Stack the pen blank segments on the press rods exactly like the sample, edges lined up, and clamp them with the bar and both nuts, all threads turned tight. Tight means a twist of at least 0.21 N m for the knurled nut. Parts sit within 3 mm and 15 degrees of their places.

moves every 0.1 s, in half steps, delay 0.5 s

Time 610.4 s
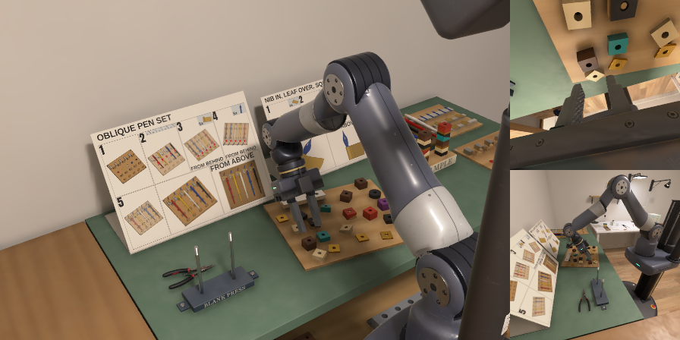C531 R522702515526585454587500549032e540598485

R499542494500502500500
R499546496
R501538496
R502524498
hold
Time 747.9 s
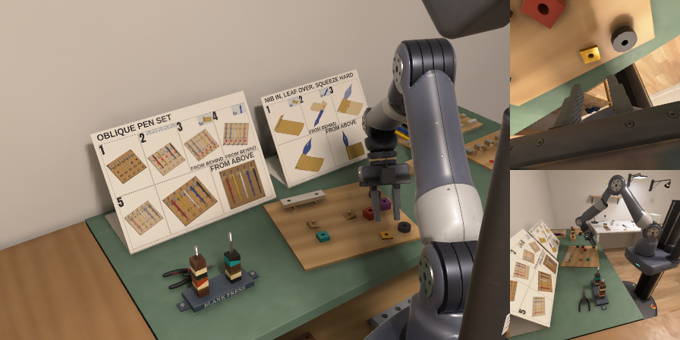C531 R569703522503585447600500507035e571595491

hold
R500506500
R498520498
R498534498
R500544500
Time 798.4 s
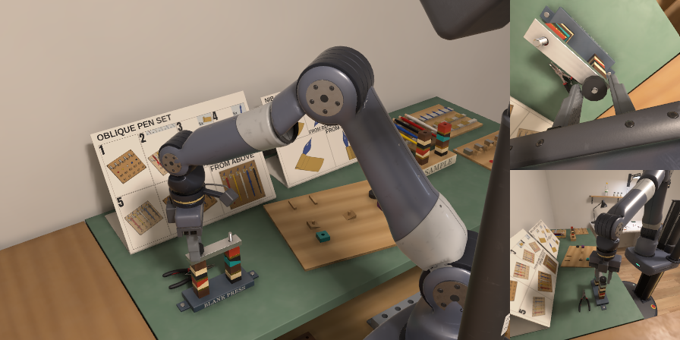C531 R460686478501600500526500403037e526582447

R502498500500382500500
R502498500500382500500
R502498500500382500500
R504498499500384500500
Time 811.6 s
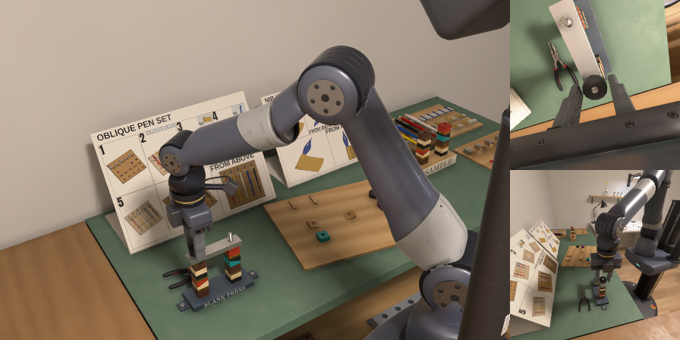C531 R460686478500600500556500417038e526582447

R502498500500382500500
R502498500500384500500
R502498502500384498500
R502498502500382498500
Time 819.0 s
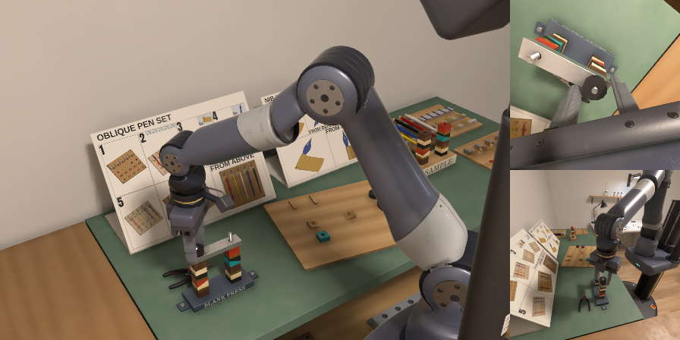C531 R460686478500600500479500402043e526582447

R590496553500436500500
R591498555500434500500
R589498554500434498500
R589498556500434498500
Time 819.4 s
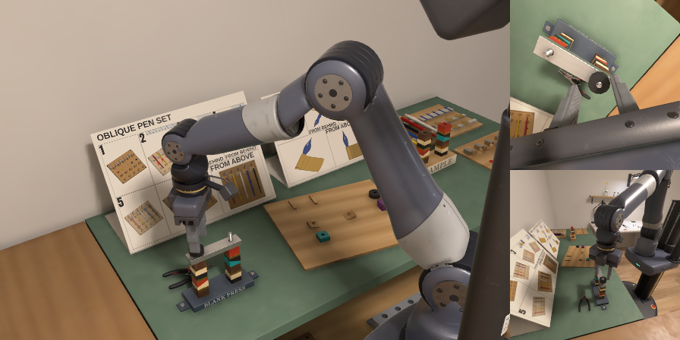C531 R465679481500600500493500400043e533578447

R589500554500436500500
R589502556500436500500
R583504557502436500500
R579510557502434500500
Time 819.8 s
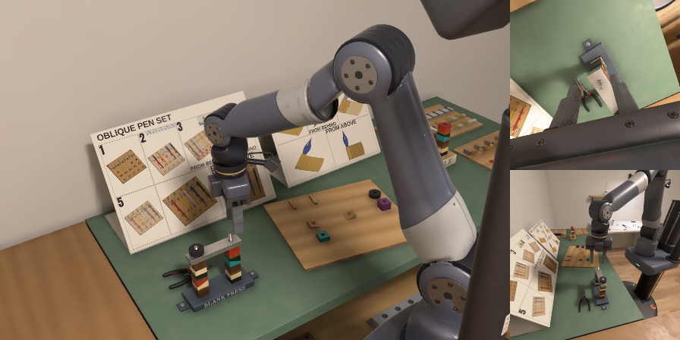C531 R485679494500600500541500409043e543574450

R577514556500434498500
R573518556500436498500
R569522559500436500497
R565524560502434500497
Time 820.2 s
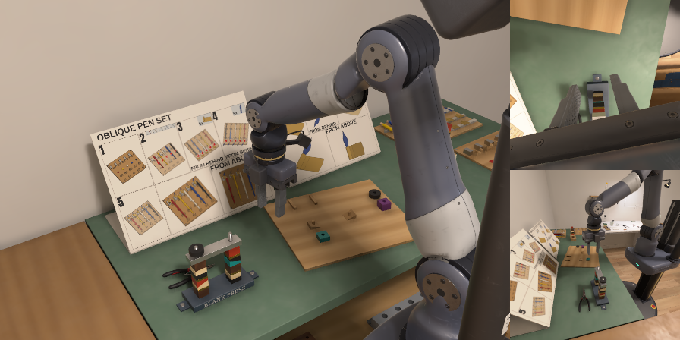C531 R504679506500600500579500439043e551573453

R565528560502434498500
R565528560500436498500
R566528562500434500500
R563526560500436500500
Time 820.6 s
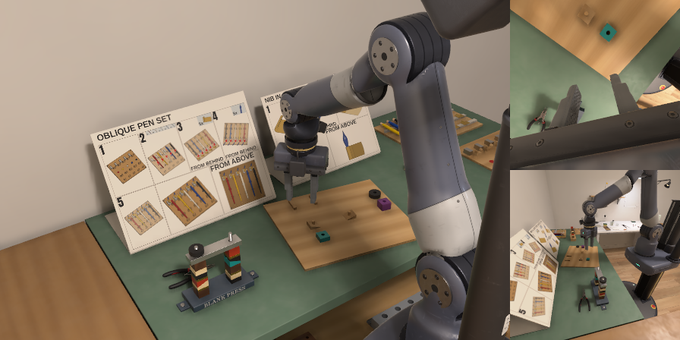C531 R520683519500600500599500484043e555575460

R563528560502436500500
R563528558502436500500
R563528558500434500500
R563528560500434500500
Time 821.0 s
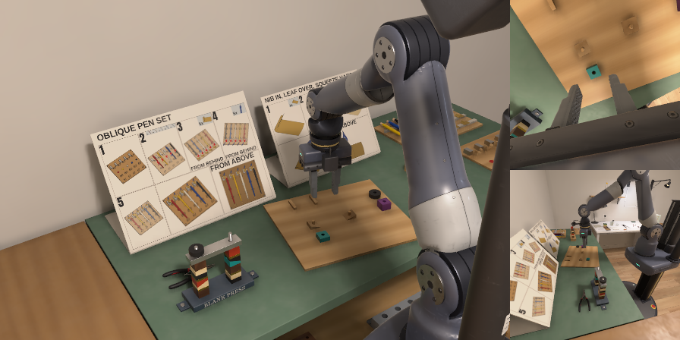C531 R533688531500600499596500528040e558578468

R565528560502436500500
R563526558502436500500
R561524556500438500500
R549520546500450500500
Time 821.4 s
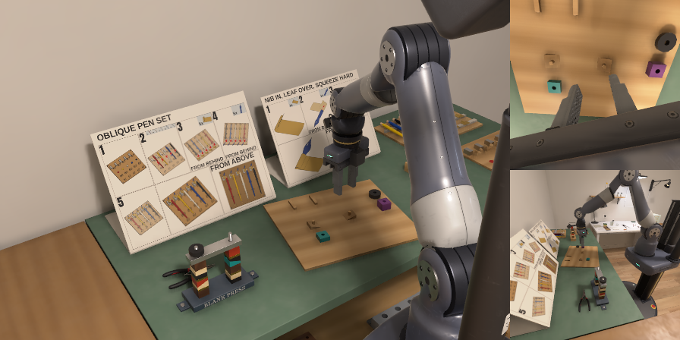C531 R547695545500600500571500570040e563584479

R534514531502464500500
R517506515502482498500
hold
R500500498
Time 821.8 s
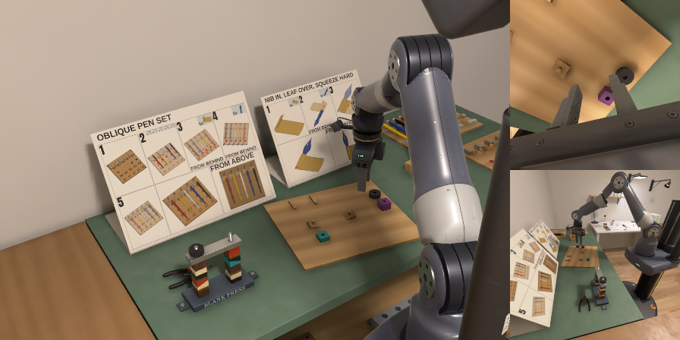C531 R562702560500600500523501597040e570596492

hold
hold
hold
R499498496
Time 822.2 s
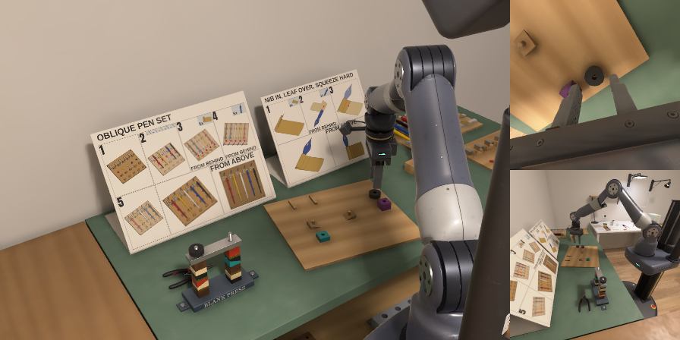C531 R569705566500600500502500600040e572599495

hold
R499498496
hold
hold
hold
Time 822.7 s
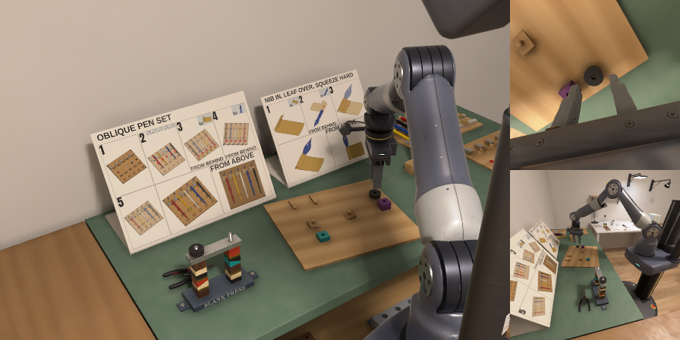C531 R569705566500600500502500600040e572599495

R500512500
R500526500
R502538498
R502540498
R502532498
R500518498
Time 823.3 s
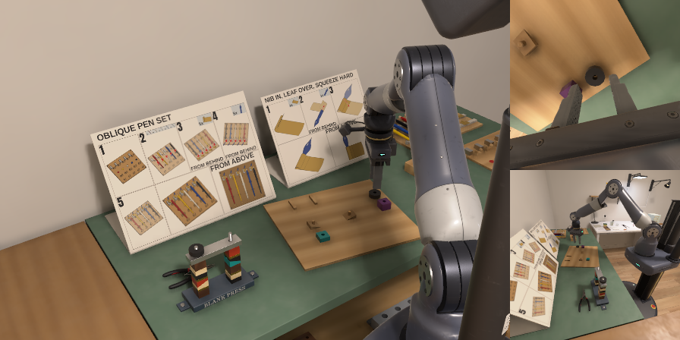C531 R568705566500600500502500600040e572599495

R500506498
hold
hold
R500500498500500502460
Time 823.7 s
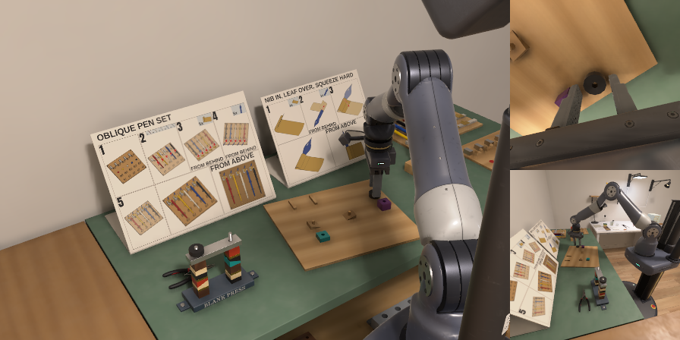C531 R569713566501600499502501600040e572603498

hold
R502498500
hold
hold
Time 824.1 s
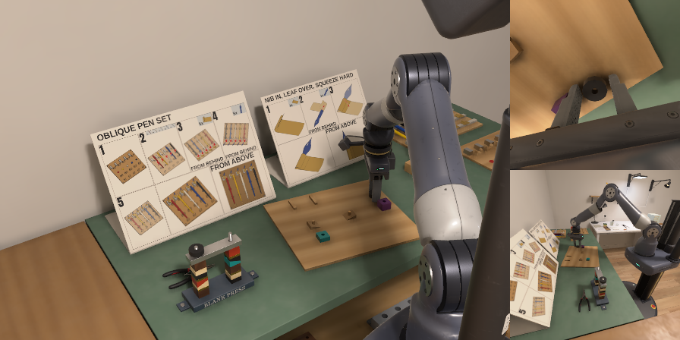C531 R569715566501600500502500600040e572604498

hold
R500478498
R495458493500496500500
R475448476502482500500
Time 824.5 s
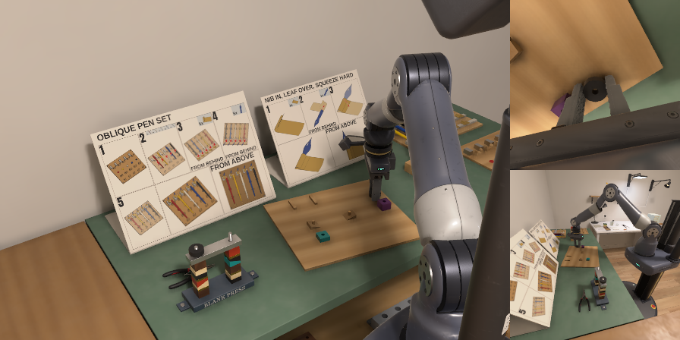C531 R569715566500600500502500600029e572604499

R454448457500466500500
R439456444500452498500
R432466437500446500500
R430470435498444500500
R429470433498444500500
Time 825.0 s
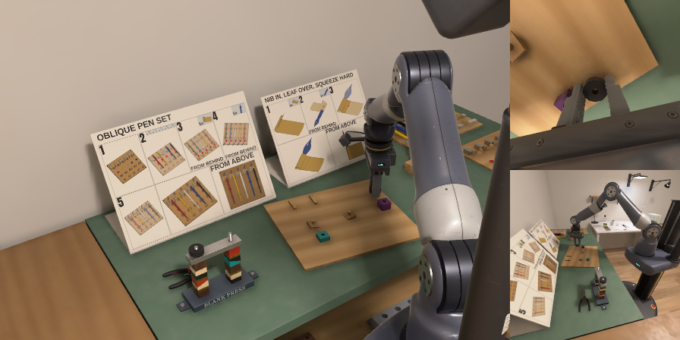C531 R568711565500600500501500600029e572601497

R429472433498444500500
R428472433500444500500
R430472435500444500500
R430470437498446500500
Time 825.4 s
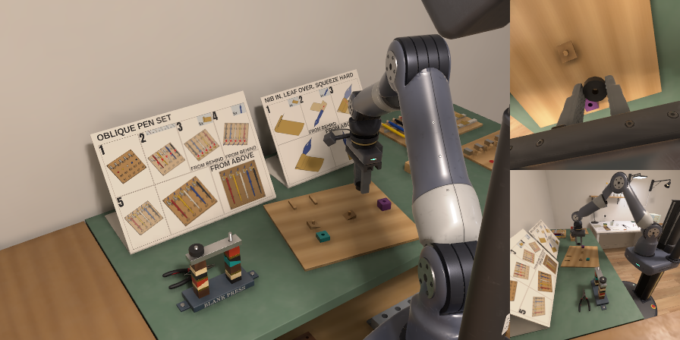C531 R554700553500600501463500593029e564589484

R430470435498446502500
R430472435498444502500
R430472437500444500500
R428472435500444500500
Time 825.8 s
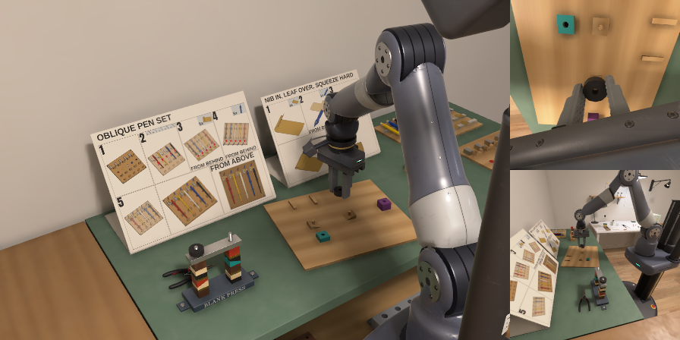C531 R538694538501600501427500568029e558581473

R432472435498446500500
R432470435498446500500
R430470437498444502500
R430472437498444502500
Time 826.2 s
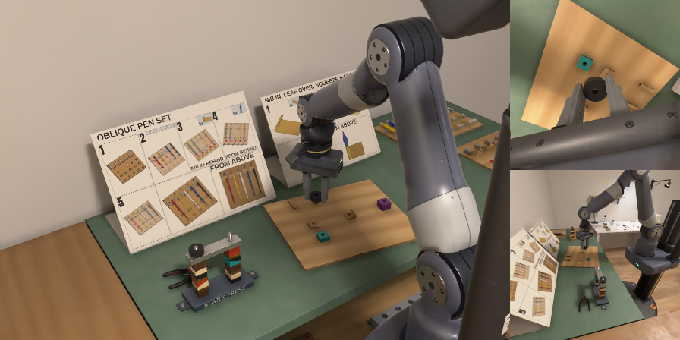C531 R524689526500600500407500537029e554577466

R430472437500446500500
R430472437500446500500
R432472439498446500500
R437476444498450500500
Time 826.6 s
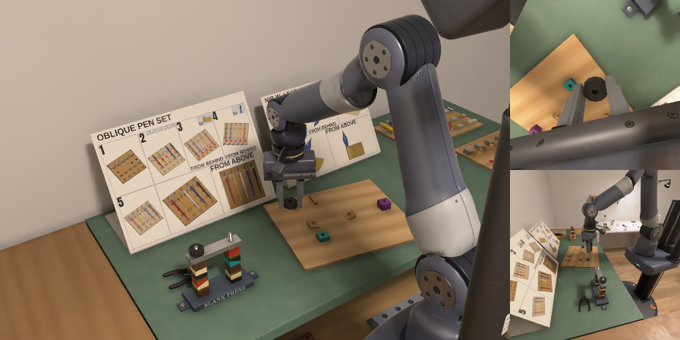C531 R508682511501600500400501495029e550574456

R459498461498466500500
R480520479498484502500
R495518495500494502500
hold
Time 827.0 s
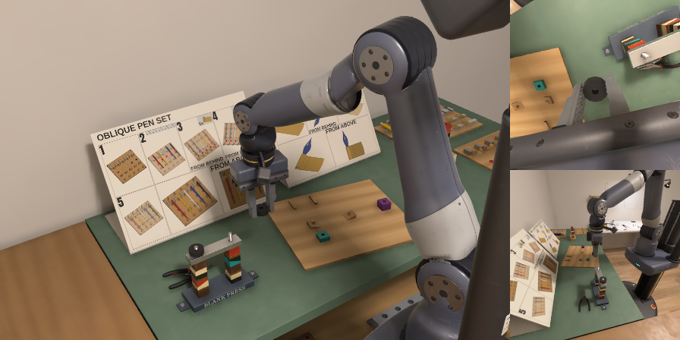C531 R490676495501600501414501449029e546573447

R502498500
hold
hold
hold
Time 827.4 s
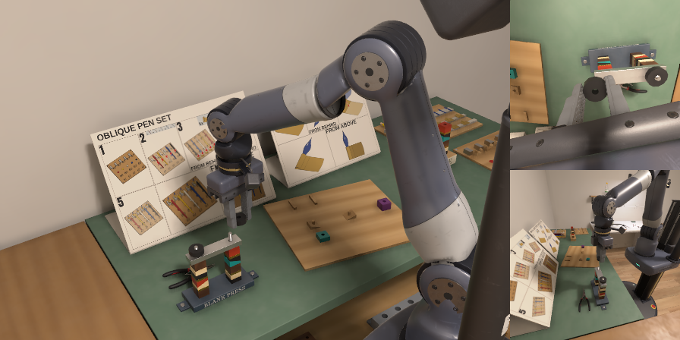C531 R482676488500600500427500432029e543574446

R502500502
hold
R502498502
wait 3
R486502500
R474508501
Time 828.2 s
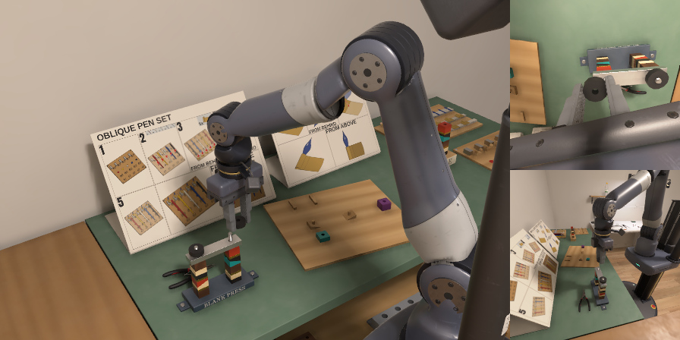C531 R482677488500600500428500431029e542574446

R478514500
R490516500
R498512500
hold
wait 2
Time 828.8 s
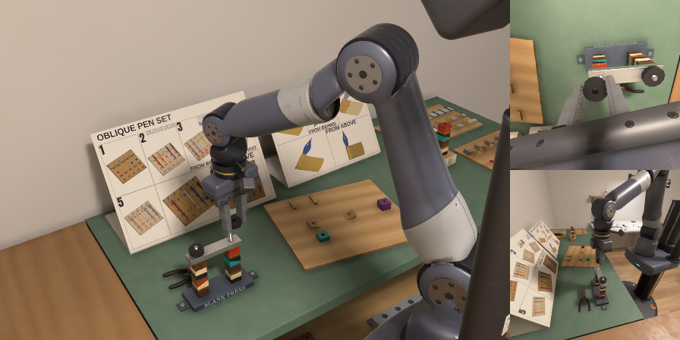C531 R478678488500600500428500431029e539576448

R502500500
R502502500
R502506500
R504510499
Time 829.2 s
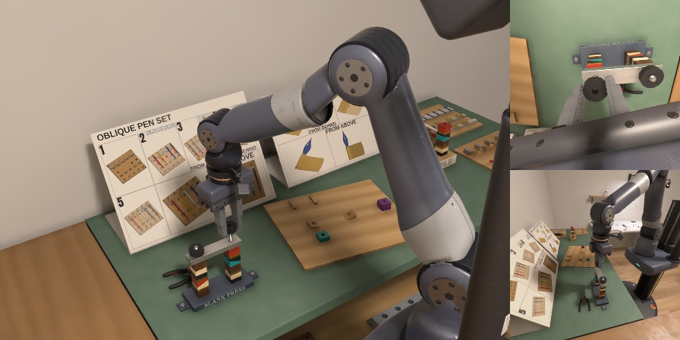C531 R477680488500600500428500431029e538576448

R504514499
R502516500
R502514500
R502510500
hold
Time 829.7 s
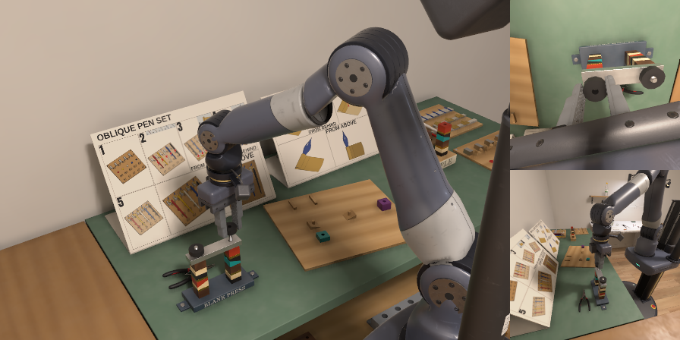C531 R477681488500600500428500431029e538576448

hold
R502502500500550500500
R502502500500600500500
R500502500500616500500
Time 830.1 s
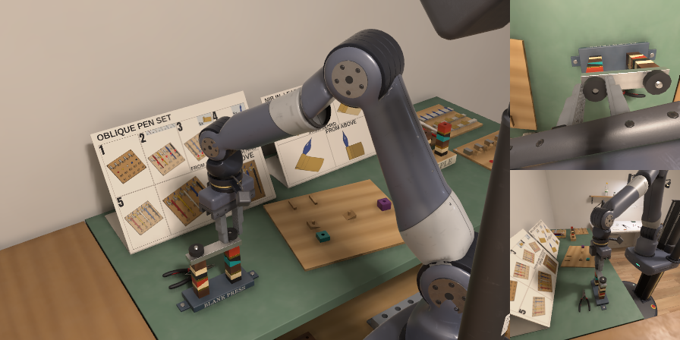C531 R478685488500600500428500431029e536577449

R500502500500618500500
R500502500500618502500
R500502500500620502500
R500502500500620500500
